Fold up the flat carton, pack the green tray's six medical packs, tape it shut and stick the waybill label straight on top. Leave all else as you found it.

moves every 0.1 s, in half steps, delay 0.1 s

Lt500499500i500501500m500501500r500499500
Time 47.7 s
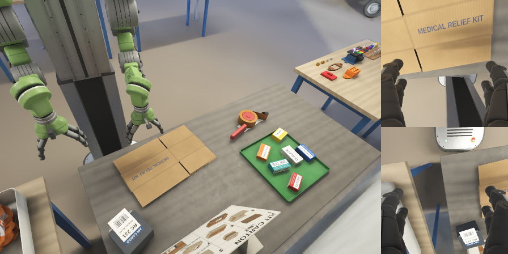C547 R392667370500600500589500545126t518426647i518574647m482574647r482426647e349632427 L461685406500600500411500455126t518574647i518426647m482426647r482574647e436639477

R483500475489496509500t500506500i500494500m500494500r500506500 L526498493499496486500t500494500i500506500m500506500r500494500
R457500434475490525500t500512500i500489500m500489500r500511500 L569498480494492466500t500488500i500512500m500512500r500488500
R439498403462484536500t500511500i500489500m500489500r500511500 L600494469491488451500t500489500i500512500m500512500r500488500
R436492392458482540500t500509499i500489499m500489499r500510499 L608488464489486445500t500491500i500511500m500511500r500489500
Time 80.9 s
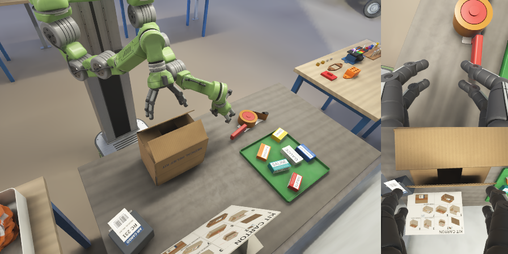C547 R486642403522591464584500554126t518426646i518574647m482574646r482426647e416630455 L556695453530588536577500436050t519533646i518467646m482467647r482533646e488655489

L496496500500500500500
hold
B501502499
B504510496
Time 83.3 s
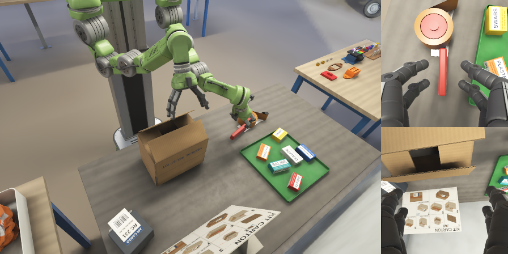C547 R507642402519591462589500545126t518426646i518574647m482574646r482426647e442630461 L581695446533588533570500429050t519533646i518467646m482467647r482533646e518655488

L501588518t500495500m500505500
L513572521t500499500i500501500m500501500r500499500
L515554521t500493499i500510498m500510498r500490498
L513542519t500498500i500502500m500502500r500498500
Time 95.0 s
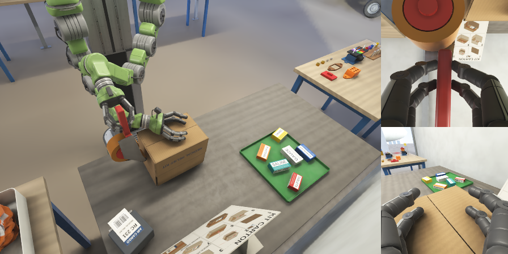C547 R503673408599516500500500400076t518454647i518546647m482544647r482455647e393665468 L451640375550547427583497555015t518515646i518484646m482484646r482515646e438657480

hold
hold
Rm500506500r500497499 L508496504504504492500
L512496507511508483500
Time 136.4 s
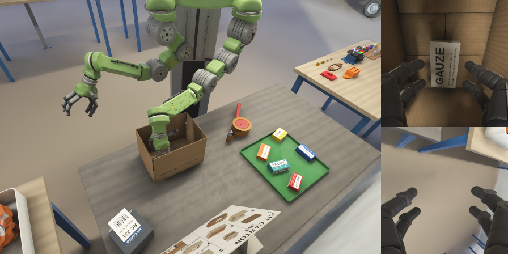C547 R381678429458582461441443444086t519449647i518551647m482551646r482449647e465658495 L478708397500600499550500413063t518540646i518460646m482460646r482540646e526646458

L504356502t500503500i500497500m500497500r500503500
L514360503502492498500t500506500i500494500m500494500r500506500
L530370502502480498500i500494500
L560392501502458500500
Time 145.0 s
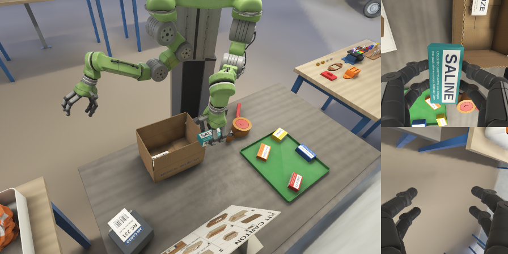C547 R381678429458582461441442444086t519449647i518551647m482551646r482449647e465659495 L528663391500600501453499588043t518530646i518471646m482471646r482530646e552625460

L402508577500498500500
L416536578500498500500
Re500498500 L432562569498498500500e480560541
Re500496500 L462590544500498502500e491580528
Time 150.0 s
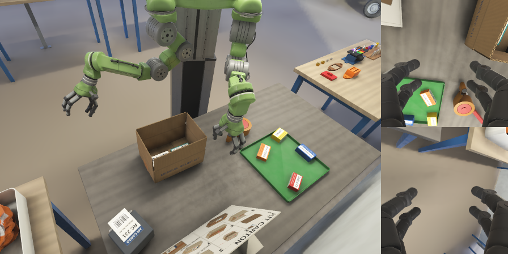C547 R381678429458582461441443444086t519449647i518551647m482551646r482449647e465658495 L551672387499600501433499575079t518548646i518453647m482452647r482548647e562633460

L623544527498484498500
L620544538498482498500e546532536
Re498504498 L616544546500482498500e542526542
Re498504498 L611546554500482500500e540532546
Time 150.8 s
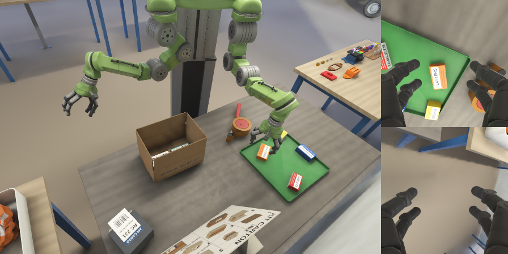C547 R382678429458582461441442444086t519449647i518551647m482551646r482449647e465658495 L599691403499600500417499556079t518548646i518453647m482452647r482548647e580648476

L564576570500482498500
L538552546500488498500
L513520519
hold
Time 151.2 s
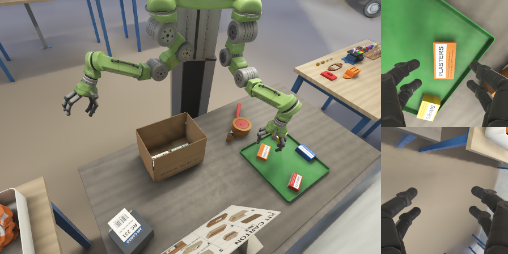C547 R382678429458582461441442444086t519449647i518551647m482551646r482449647e465658495 L612705417500600499411500546079t518548646i518453647m482452647r482548647e582657486

hold
hold
hold
Re504490502 L500530502t500494500i500505500m500505500r500495500
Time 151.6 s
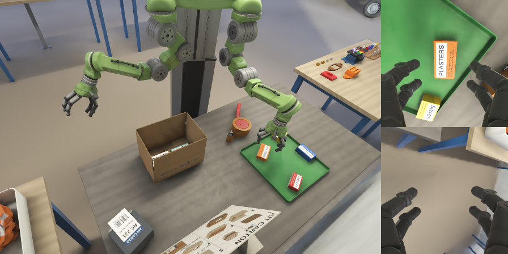C547 R382678429458582461441442444086t519449647i518551647m482551646r482449647e465658495 L612705417500600500411500546079t518548646i518453647m482452647r482548647e582657487

L500558502
L500566502i500505500m500505500
L500558502i500504500m500503500r500497500
L498548502t500494499i500509499m500509499r500491499
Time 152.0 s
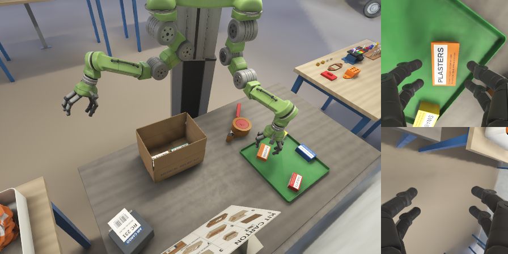C547 R382678429458582461441443443086t519449647i518551647m482551646r482449647e466657495 L612714417500600500411500546069t518542646i518457647m482457647r482543647e582660487

L498540504t500499500i500502500m500502500r500498500
L500524502500500500500i500499500m500499500r500501500
hold
Lr500502500
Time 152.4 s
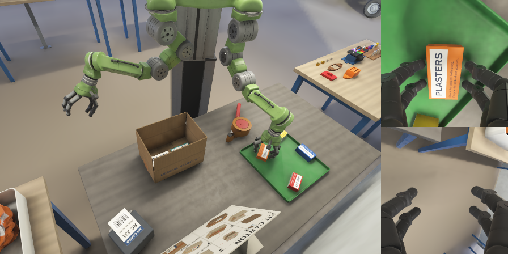C547 R382678429458582461441442444086t519449647i518551647m482551646r482449647e466657495 L612723417500600500411500546063t518540646i518461646m482461646r482540647e582664488

Lt500497500i500503500m500503500r500497500
Lt500491500i500509500m500509500r500491500
Lt500498500i500503500m500503500r500497500
Lt500495499i500508499m500508499r500492499
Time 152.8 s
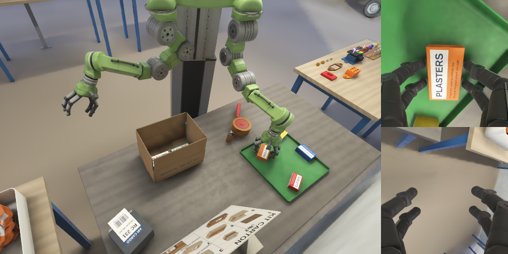C547 R382678429458582461441442444086t519449647i518551647m482551646r482449647e466657495 L612723417500600500411500546055t518536647i518464646m482463647r482537647e582664488

Lt500497500i500503500m500503500r500497500
Lt500495500i500505500m500505500r500495500
Lt500499500i500500501m500500501r500500501
Lt500498499i500505499m500506499r500494499
Lt500494499i500511498m500511498r500489498
L500500502t500491499i500514497m500514497r500486497
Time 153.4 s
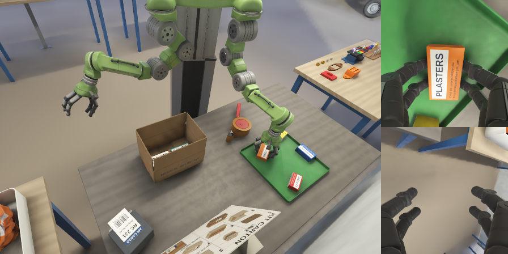C547 R382678429458582461441442444086t519449647i518551647m482551646r482449647e466657495 L612723417500600500411500546049t518533646i518468646m482468646r482532647e582664488

L500496502
L500484502
L500468502
L500448502
L500440502
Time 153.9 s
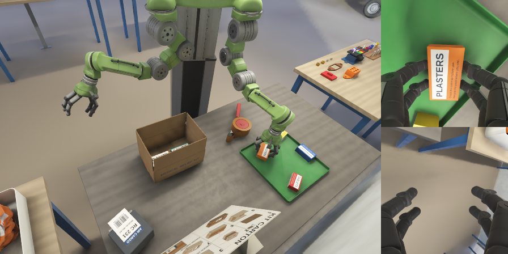C547 R382678429458582461441442444086t519449647i518551647m482551646r482449647e466657495 L612720417500600500411500546046t518532646i518469646m482469646r482532646e582662488

L500456502
hold
hold
hold
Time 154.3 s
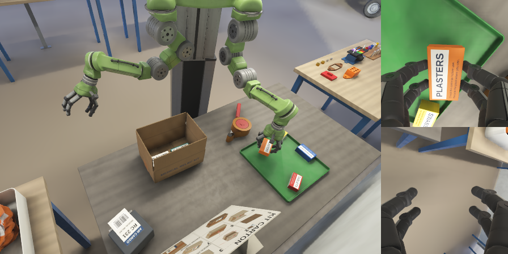C547 R382678429458582461441442444086t519449647i518551647m482551646r482449647e466657495 L612711417500600500411500546046t518532646i518469646m482469646r482532646e582659487

L500498500
L494492498
L467464476500504500500
L438434453500510500500
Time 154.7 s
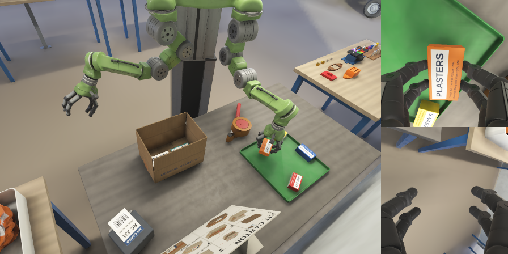C547 R382678429458582461441442444086t519449647i518551647m482551646r482449647e466657495 L611711417500600500411500546046t518532646i518469646m482469646r482532646e582658487

L427410434500512500500
L432406430500512500500
L429406434500514500500
L421410446500516502500
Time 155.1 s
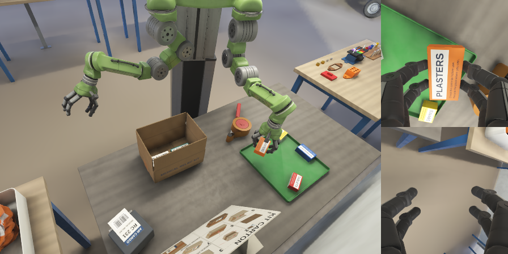C547 R382678429458582461441442444086t519449647i518551647m482551646r482449647e466657495 L598695405500600500415500552046t518532647i518469646m482469646r482532646e580648478

L406416461498516502500e470448462
L393424476498516502500e464462470
Re500500500 L382436490500516500500e457468482
L378446502500516500500e455474488
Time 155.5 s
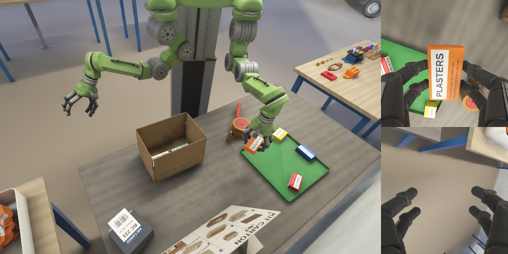C547 R382678429458582461441442444086t519449647i518551647m482551646r482449647e466656495 L580678395500600500421500562046t518532647i518469646m482469646r482532646e574637470

L373456511500516502500
L373462517500518502500e452482499
Re498504498 L372470525500518502500e450482503
Re498504498 L372476529500518500500e450482507
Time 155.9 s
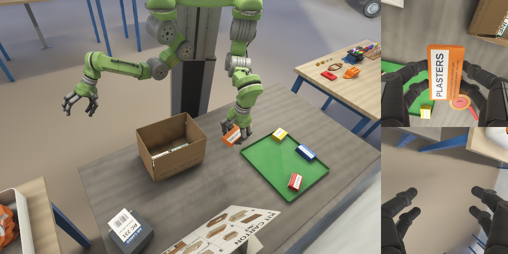C547 R381678429458582461441442444086t519449647i518551647m482551646r482449647e466657495 L554669397500600500429500571046t518532647i518469646m482469646r482532646e564632469

L370480535500518502500e448488505
L372488537502518502500e448498503
L374498539500520502500e448500505
L380512542500520502500
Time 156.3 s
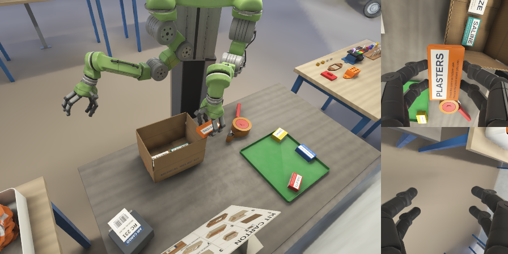C547 R381678429458582461441443444086t519449647i518551647m482551646r482449647e465658495 L527665403501600500439501579046t518532646i518469646m482469646r482532646e553630470

L398540539500518502500
L424570532500514502500
L459598520e487556513
L488614507
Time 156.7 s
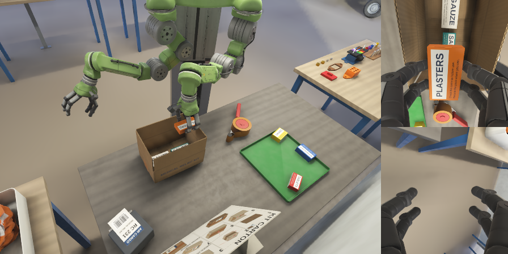C547 R381678429458582461441443444086t519449647i518551647m482551646r482449647e465658495 L505673410500600500449500586046t518532647i518469646m482469646r482532646e544635472

L502622502
L506624500
L506612500
L504596500
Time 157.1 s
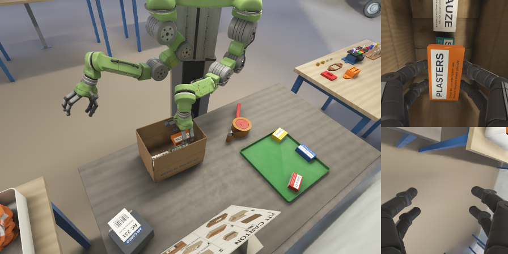C547 R382678429458582461441442444086t519449647i518551647m482551646r482449647e465658495 L503697411500600500450500587046t518532647i518469646m482469646r482532646e544648475

L504572500
L504548502t500494498i500509498m500509498r500490498
L504524502t500498500i500503500m500503500r500497500
L502508502500500500500t500501500i500499500m500499500r500501500
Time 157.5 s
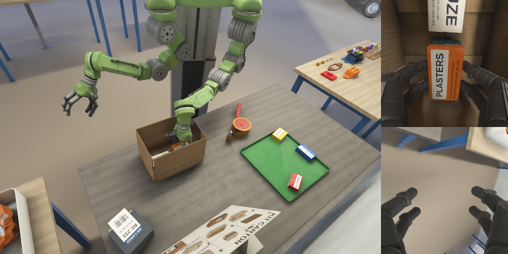C547 R381678429458582461441443444086t519449647i518551647m482551646r482449647e465658495 L503713411500600500450500587047t518532646i518469646m482469646r482532646e545656476

L502498500t500501500i500499500m500499500r500501500
Lt500502500i500498500m500498500r500502500
Lt500502500i500498500m500498500r500502500
Lt500505500i500495500m500495500r500505500
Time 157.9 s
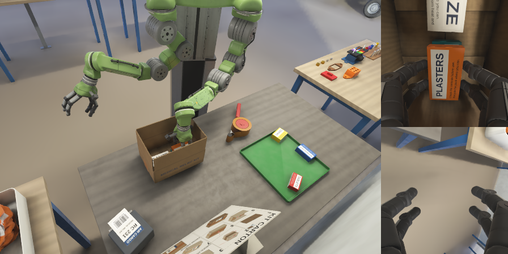C547 R381678429458582461441443444086t519449647i518551647m482551646r482449647e465658495 L503714411500600500450500587051t518534647i518467646m482467647r482534647e545656476

Lt500504500i500495500
hold
hold
hold
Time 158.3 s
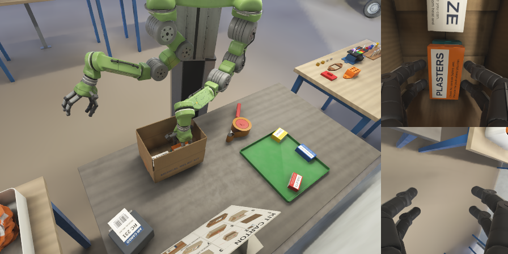C547 R381678429458582461441442444086t519449647i518551647m482551646r482449647e465658495 L503714411500600500450500587060t518538647i518462646m482462646r482538647e545656476

hold
L502464502
L502424502
Re500502500 L500386502e494450492
L502370502
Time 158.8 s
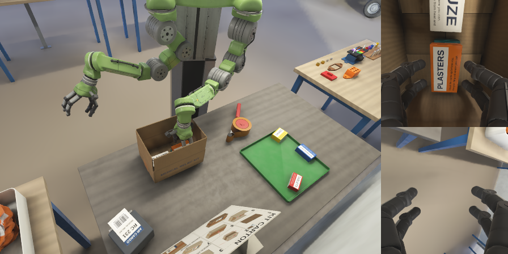C547 R381678429458582461441443444086t519449647i518551647m482551646r482449647e465658495 L503707411500600500450500587060t518538647i518462646m482462646r482538647e545653476

L504360500
L512364497500496500500t500503500i500497500m500497500r500503500
L537382484500484500500t500508500i500491500m500491500r500508500
L566404471502474498500t500508500r500508500e519440475
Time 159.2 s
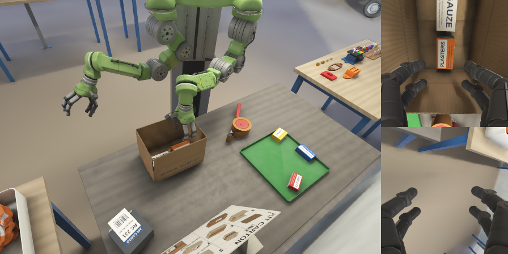C547 R381678429458582461441442444086t519449647i518551647m482551646r482449647e465658495 L504680411500600499449500586061t518539647i518462646m482462646r482539647e545638474

Re500502500 L596432463502466498500e531464476
Re498504500 L612454460500462500500e541476480
L624474465500462500500
L628486469500462500500
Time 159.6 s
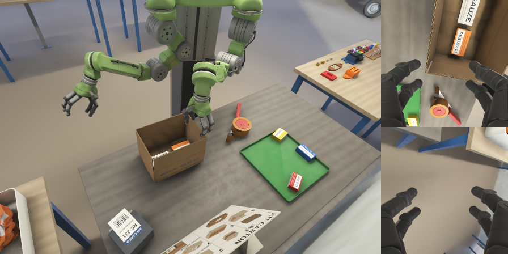C547 R381678429458582461441443444086t519449647i518551647m482551646r482449647e465658495 L521665403500600500432500573077t518547647i518454646m482454647r482546647e551629470

L630494475500462498500e551500489
L631496479500464498500e549508489
L631500485500464498500
L633502489500464500500
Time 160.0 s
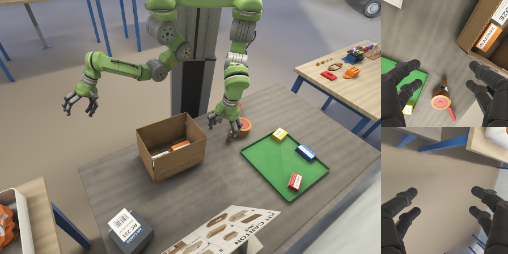C547 R382678429458582461441443443086t519449647i518551647m482551646r482449647e465659494 L547663397500600500415500552077t518547647i518453646m482453646r482546647e561628468

L632506495500464500500
Re506486504 L634508497500466498500e550514495
L632510503500466498500
L632514507498466498500
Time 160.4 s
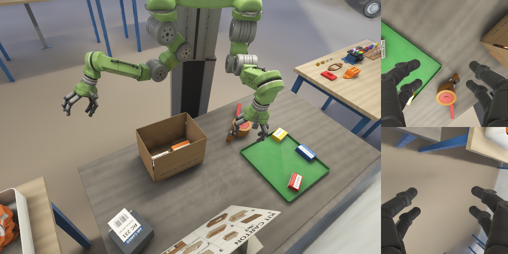C547 R381678429458582461441442444086t519449647i518551647m482551646r482449647e465658495 L574664395499600500404499529077t518547647i518453646m482453646r482546647e572629467

L632516511498468498500
L631518513500468498500
L629518517500468498500
L627522523500468498500
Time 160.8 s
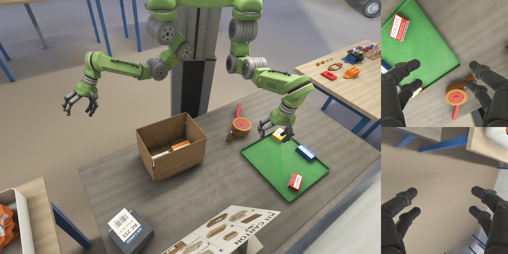C547 R382678429458582461441443444086t519449647i518551647m482551646r482449647e465657495 L601668397499600500400499506077t518547647i518453646m482453646r482546647e583631467

L627526527498470498500
L627528531498470500500
L622532533498472498500
L620538536500472498500
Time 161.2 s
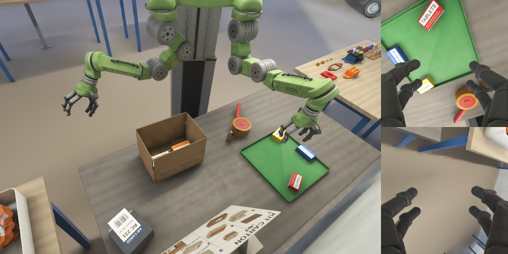C547 R382678429458582461441442444086t519449647i518551647m482551646r482449647e465657495 L628673401499600500401499484077t518547647i518453646m482453646r482546647e595633467

L616548540500474498500
Re500498500 L612552542500474498500e556534507
L602564541498476498500
L592576541498478498500
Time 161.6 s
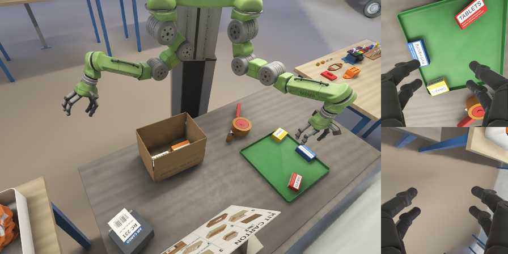C547 R382678429458582461441442444086t519449647i518551647m482551646r482449647e466657495 L652682409499600501406499465077t518547647i518453646m482453646r482546647e606638468

L574592540498480498500
L556598537500482498500
L531568524500488498500
hold
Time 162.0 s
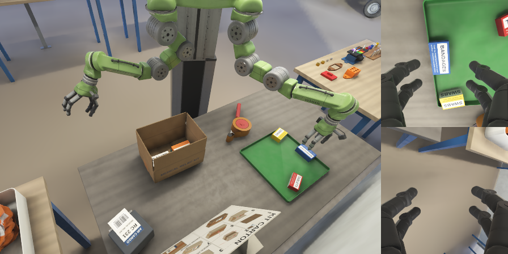C547 R382678429458582461441442444086t519449647i518551647m482551646r482449647e466657495 L668701417499600500412499452077t518547647i518453646m482453646r482546647e614646471

hold
L494498500
hold
hold
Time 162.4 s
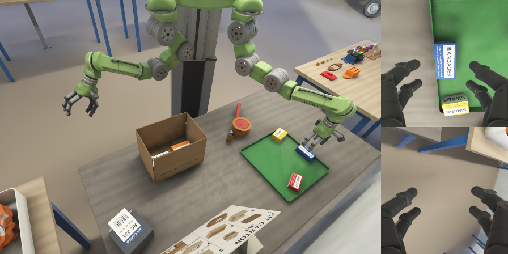C547 R382678429458582461441442444086t519449647i518551647m482551646r482449647e466657495 L670704418500600500413500450077t518547647i518453646m482453646r482546647e615648471

L498498500
L496498500
L496498500
hold
hold
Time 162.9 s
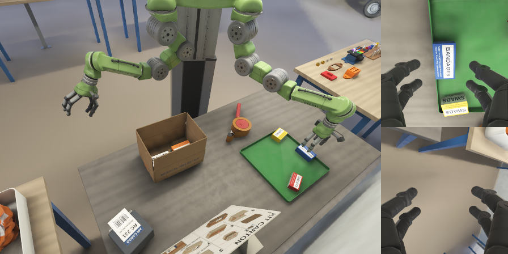C547 R382678429458582461441442444086t519449647i518551647m482551646r482449647e466657495 L669704418500600500413500450077t518547647i518453646m482453646r482546647e614648471

L496524502t500497500i500503500m500503500r500497500
L494548500500498500500t500495500i500505500m500505500r500495500
L492558502500498500500t500495500i500505500m500505500
L496550500t500499500i500502500m500502500r500498500
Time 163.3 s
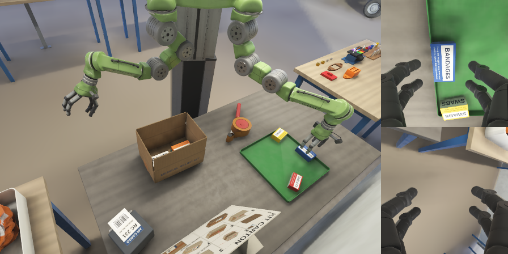C547 R382678429458582461441442444086t519449647i518551647m482551646r482449647e466657495 L669709418499600500414500450073t518544647i518455646m482455646r482544647e614650471

L496542502t500495500i500508500m500508500r500492500
L496530500t500499500i500502500m500502500r500498500
L486514495t500494499i500508499m500508499r500493499
L477504489t500501500i500498500m500498500r500502500
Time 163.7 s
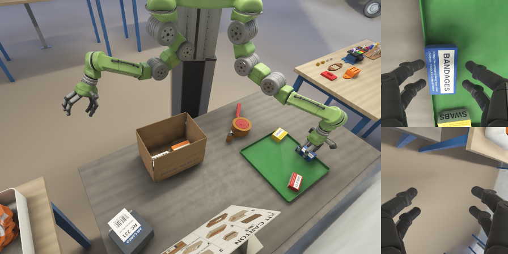C547 R382678429458582461441442444086t519449647i518551647m482551646r482449647e466657495 L668718417500600500414500449062t518540647i518461646m482461647r482539647e613654472

L471498484t500501500
L471500484
L480508491
L490518497
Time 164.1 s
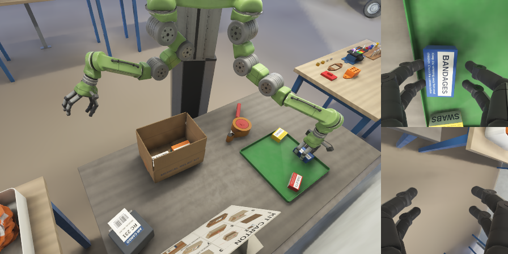C547 R382678429458582461441442444086t519449647i518551647m482551646r482449647e466657495 L663719414500600500414500449064t518540646i518460646m482460647r482540647e611655471

L498516502500498500500
hold
hold
Lt500497500i500503500m500503500r500497500
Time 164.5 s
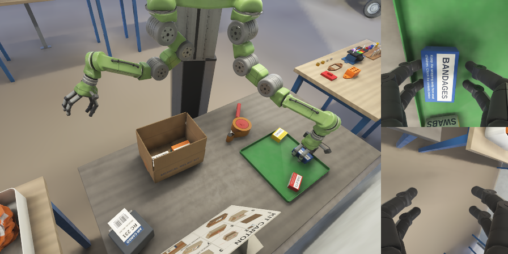C547 R382678429458582461441442444086t519449647i518551647m482551646r482449647e466657495 L662722414500600500414500448065t518540646i518460646m482460647r482540647e610656471

Lt500492500i500508500m500508500r500492500
Lt500499500i500502500m500502500r500498500
Lt500495499i500507499m500508499r500493499
Lt500498500i500502500m500502500r500498500
Lt500495500i500505500m500505500r500495500
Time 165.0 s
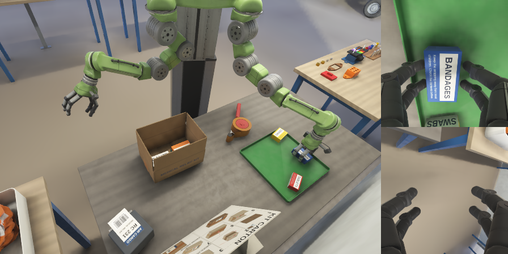C547 R382678429458582461441442444086t519449647i518551647m482551646r482449647e466657495 L662721414500600500414500448056t518536646i518464646m482464646r482535647e610656471

Lt500496500i500504500m500504500r500496500
Lt500499500i500501500m500501500r500498500
Lt500497500i500506499m500506499r500494499
Lt500493499i500511498m500511498r500489498
Re500498500 L500496502t500491498i500514497m500514497r500486497e500508500
L500482502i500512497
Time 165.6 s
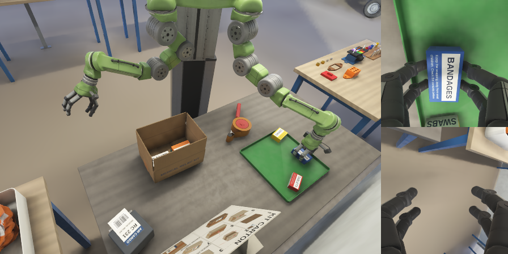C547 R382678429458582461441442444086t519449647i518551647m482551646r482449647e466657495 L662721414500600500414500448046t518531646i518469646m482469646r482531647e610656471

L500466502m500512497
L498446502
L498440502i500511498
L498456500
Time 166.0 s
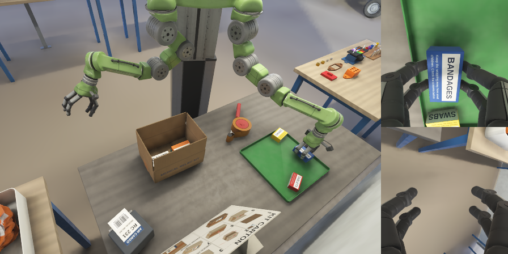C547 R382678429458582461441442444086t519449647i518551647m482551646r482449647e466657495 L662716414500600500414500448044t518530646i518470646m482470646r482531646e610655471

hold
L500496502
hold
L492494498500502500500
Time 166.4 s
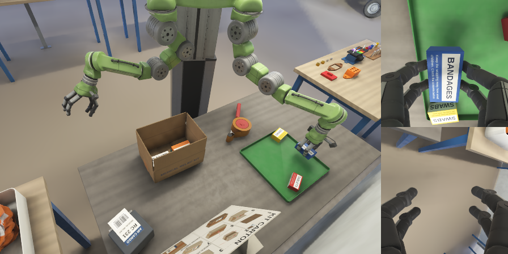C547 R382678429458582461441442444086t519449647i518551647m482551646r482449647e466657495 L662710414500600500414500448045t518530646i518470646m482470646r482531646e610652471

L453480477500512500500
L412464453500522500500
L391454436500526500500
L389450432500528500500
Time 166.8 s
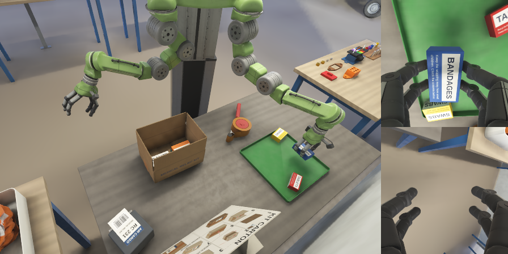C547 R382678429458582461441442444086t519449647i518551647m482551646r482449647e466657495 L654707409500600500411500455045t518530646i518470646m482470646r482530646e606652469

L392450430500530502500e460476466
L396448430500530502500e462474462
L395446432500530502500e462470458
L395444434500530500500
